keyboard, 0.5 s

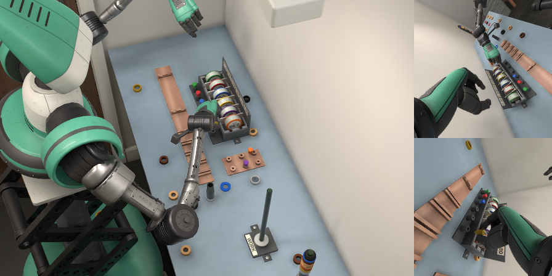R 25 1467 1150, 48 86 20, -32 -5 95, 1, tips 14 33 124, 17 54 125, 6 45 63, -10 43 56, -22 42 51. L -51 1254 1369, 39 91 12, -30 1 95, 16, tips 15 -25 124, 15 -68 126, 6 -44 74, -10 -40 66, -21 -39 60. Base. Camera 1540, 0 80 60, 100 0 0

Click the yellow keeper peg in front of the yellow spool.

R> d37 f14 s83 l1 x1
